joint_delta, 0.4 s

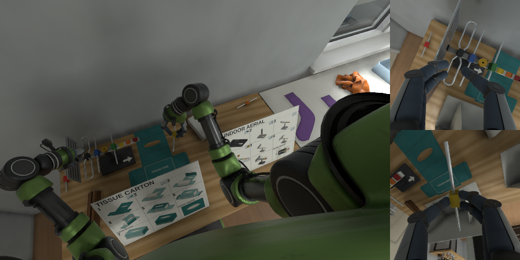R joints -6 7 115 43 -99 139, 479 -78 1033, -11 15 -98, -40 -91 -9, 14, tips 0 -16 145, 12 14 146, -12 15 146. L joints 26 1 119 44 -97 90, 517 337 1024, 40 12 -91, 33 -94 2, 24, tips 0 21 145, 12 -20 146, -12 -21 147. Torso joints 719. Base. Camera 96 -24 1708, 47 -18 -87, -36 -93 0

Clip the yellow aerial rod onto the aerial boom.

R372617289461572451486t500507497i500493497m500494498 L501500500501500500501t500500500i500500500m500500500 B500500500
